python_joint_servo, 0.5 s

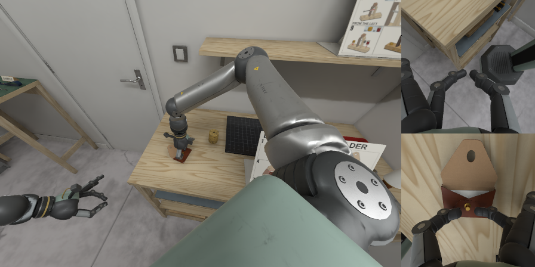R joints 105 33 -129 101 -57 6 -152, 519 -211 18, -1 0 -100, 62 -79 0, 21, tips 0 -20 129, 23 102 130, 0 18 130, -23 102 129. L joints 50 57 -57 100 -72 13 120, 482 182 48, -6 -63 -77, -99 11 -1, 5, tips 0 12 145, 23 -102 129, 0 -10 146, -23 -103 129. Torso joints 725. Base. Head -35 47. Camera 120 -45 632, 56 -39 -73, -57 -82 0
right.servo_j([1.825, 0.573, -2.256, 1.769, -1.001, 0.109, -2.655])
right.gripper.move(0.021)
right.move_thumb(0.000, -0.020, 0.129)
right.move_index(0.023, 0.102, 0.130)
right.move_middle(0.000, 0.018, 0.130)
right.move_ring(-0.023, 0.102, 0.129)
left.servo_j([0.878, 0.987, -0.988, 1.746, -1.259, 0.236, 2.094])
left.gripper.move(0.005)
left.move_thumb(0.000, 0.012, 0.145)
left.move_index(0.023, -0.102, 0.129)
left.move_middle(0.000, -0.010, 0.146)
left.move_ring(-0.023, -0.103, 0.129)
torso.move(0.725)
base.move(0.000, 0.000, 0.000)
head.move(-0.612, 0.821)

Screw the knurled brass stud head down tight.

right.servo_j([1.795, 0.557, -2.262, 1.740, -0.984, 0.099, -2.664])
right.move_index(0.023, 0.102, 0.129)
right.move_middle(0.000, 0.019, 0.131)
right.move_ring(-0.023, 0.103, 0.129)
left.servo_j([0.880, 0.985, -0.989, 1.743, -1.260, 0.236, 2.093])
left.move_index(0.023, -0.103, 0.130)
left.move_middle(0.000, -0.010, 0.147)
